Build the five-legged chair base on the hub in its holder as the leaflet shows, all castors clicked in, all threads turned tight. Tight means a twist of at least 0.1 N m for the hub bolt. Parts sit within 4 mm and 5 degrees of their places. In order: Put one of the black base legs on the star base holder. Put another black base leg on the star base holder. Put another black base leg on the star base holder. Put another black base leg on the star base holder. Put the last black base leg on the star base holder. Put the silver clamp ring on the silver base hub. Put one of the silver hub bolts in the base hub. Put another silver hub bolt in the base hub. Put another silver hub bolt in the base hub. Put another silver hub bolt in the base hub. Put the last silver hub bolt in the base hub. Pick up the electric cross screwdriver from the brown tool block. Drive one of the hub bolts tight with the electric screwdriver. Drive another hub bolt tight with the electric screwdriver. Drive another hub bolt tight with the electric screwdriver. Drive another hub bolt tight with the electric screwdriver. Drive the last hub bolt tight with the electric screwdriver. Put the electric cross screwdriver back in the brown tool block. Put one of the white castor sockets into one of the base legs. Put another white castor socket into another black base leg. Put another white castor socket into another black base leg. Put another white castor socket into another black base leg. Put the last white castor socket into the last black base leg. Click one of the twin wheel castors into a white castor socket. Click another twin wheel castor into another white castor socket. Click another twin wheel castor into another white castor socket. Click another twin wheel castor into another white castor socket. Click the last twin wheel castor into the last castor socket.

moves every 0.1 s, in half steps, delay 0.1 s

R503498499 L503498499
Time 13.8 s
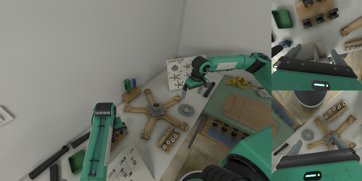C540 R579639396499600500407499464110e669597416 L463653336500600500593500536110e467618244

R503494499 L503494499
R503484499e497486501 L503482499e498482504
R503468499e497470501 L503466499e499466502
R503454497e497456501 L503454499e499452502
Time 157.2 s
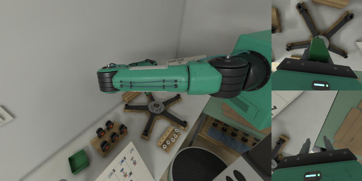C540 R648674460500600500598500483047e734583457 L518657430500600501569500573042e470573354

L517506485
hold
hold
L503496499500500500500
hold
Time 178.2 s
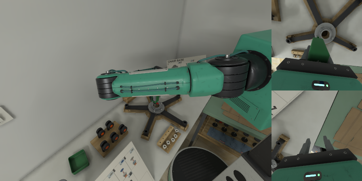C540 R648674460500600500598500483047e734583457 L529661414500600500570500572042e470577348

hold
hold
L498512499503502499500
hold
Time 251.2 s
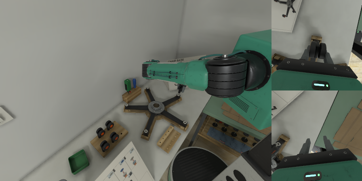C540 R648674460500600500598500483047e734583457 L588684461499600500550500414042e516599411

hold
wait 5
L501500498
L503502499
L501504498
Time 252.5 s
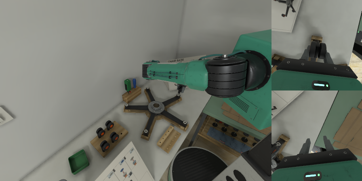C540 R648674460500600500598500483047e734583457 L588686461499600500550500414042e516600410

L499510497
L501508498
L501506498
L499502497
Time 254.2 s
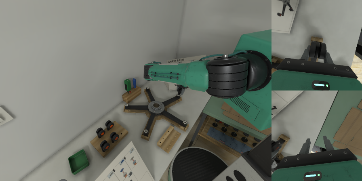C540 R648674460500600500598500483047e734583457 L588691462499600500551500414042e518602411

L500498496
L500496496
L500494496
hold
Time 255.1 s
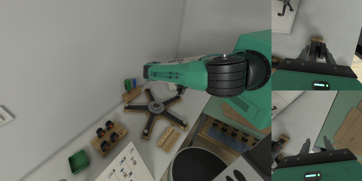C540 R648674460500600500598500483047e734583457 L588690461499600500551501414055e518602410

hold
hold
hold
L500478496
L499456497
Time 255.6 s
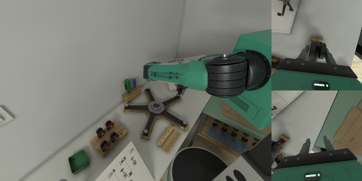C540 R648674460500600500598500483047e734583457 L588690461499600500551500414055e518602410

L498438499
L495434496e484464507
L474446483
L446468469498498499500
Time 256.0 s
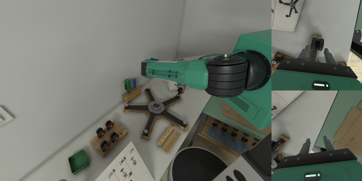C540 R648674460500600500598500483047e734583457 L587678461499600500550501414055e514596411

L412486451497494501500
L385492438499492502500
L374496432499492502500e407476415
L373500429497492501500e412474408
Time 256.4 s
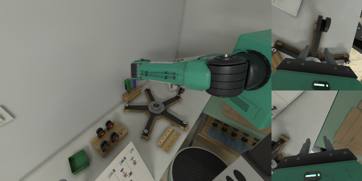C540 R648674460500600500598500483047e734583457 L568675451498600500554501416055e500592401

L374500432497492501500e421474403
L374500432499492502500e427474397
L376500433499492502500e436470396
L375500430499492502500e445470396
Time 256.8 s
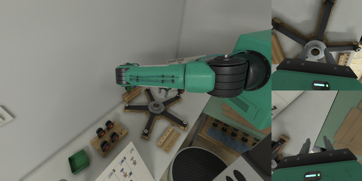C540 R648674460500600500598500483047e734583457 L542676437498600499559500419055e483586380

L374498432497492501500e453472392
L374500432497492501500e461472394
L376500433499492502500e470468399
L378500433499492502500
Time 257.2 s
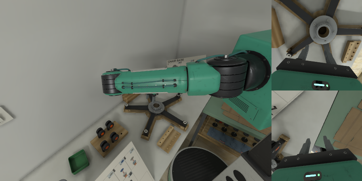C540 R648674460500600500598500483047e734583457 L516676424497600498563500423055e472580357

L376500433499492502500
L376500433499492502500
L375504430497492501500
L376508433499492502500
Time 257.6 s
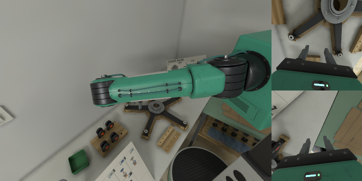C540 R648674460500600500598500483047e734583457 L489676410497600497568500426055e468574337

L378514433499494502500
L380518434499492502500
L380526434499492502500e502490475
L384530436499492502500
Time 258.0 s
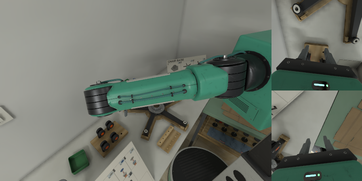C540 R648674460500600500598500483047e734583457 L464680397497600496572500430055e468571323

L398528444499494502500
L416524453499494502500
L438514466
L460508477499498502500
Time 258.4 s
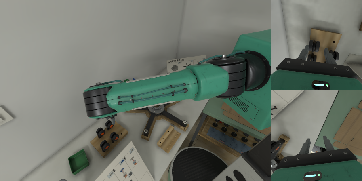C540 R647674460500600500598500483047e734583457 L443686386497600495575499433055e469570321

L481502488
hold
L503498499
hold
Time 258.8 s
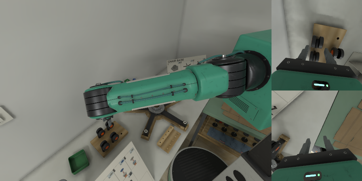C540 R647674460500600500598500483047e734583457 L439687384496600495575499434055e469571321

hold
hold
L504496500
L506496500
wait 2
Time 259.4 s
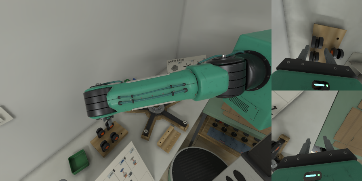C540 R647674460500600500598500483047e734583457 L439687384496600495575499434055e469571321

hold
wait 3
L503518499
L503538499
L502552501
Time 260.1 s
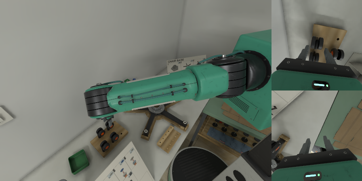C540 R648674460500600500598500483047e734583457 L440690384496600495575499434055e469571322

L500552500
L503542499
L503524499e500512526
Le499502519
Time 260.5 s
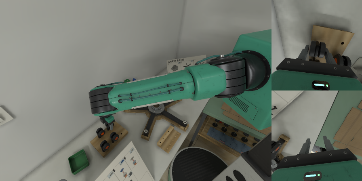C540 R647674460500600500598500483047e734583457 L439700384496600495575499434055e469577328

L502498501
hold
L501498498500502500460
L501498498500502500460
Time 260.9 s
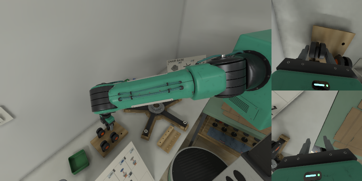C540 R648674460500600500598500483047e734583457 L440701384496600495575499434055e469577329

L503498499499500502460
L503496499499498502490
L503496499500500500490
L503496499500500500490
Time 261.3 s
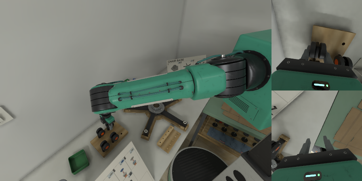C540 R647674460500600500598500483047e734583457 L439701384496600494575500434042e469577330

hold
hold
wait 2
L503474499
L507452503500498500500
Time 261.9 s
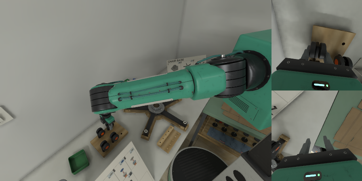C540 R647674460500600500598500483047e734583457 L439701384496600494575500433042e469577329

L534444529501492498500
L562456560501484498500
L585468584501478498500
L592476593503474499500
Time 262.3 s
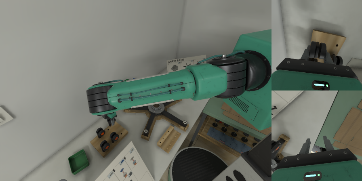C540 R648673460500600500598500483047e734583457 L445692390496600495578499438042e468573327

L594482594502474501500
L594482592502474501500e503514568
L593482596503474499500e505514578
L592484598503472499500
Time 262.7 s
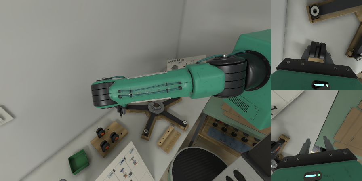C540 R647674460500600500598500483047e734583457 L464688409497600495589500453042e469576337

L591486601501472498500
L585486604503474499500
L580486606503474499500
L578488607503474499500e532518602
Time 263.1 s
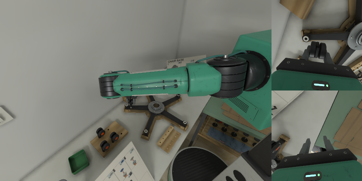C540 R647674460500600500598500483047e734583457 L482685430499600496596500472042e471580354

L575490612504472500500
L571490613504472502500
L568492614502474501500
L565492617502474501500
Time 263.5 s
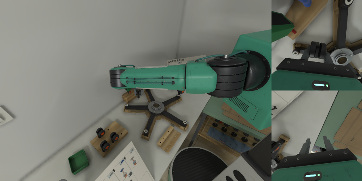C540 R648674460500600500598500483047e734583457 L498684453500600497600500491042e479584374

L563494616504474502500e574520605
L562494614504474502500e582516602
L555494600504476502500
L545500581502480501500
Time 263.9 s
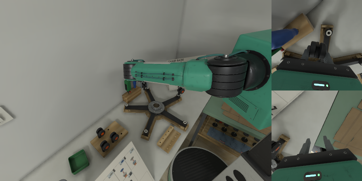C540 R648674460500600500598500483047e734583457 L511683478500600498599500510042e493588395

L529506555502488501500
L517508533502492501500
L506506513
hold
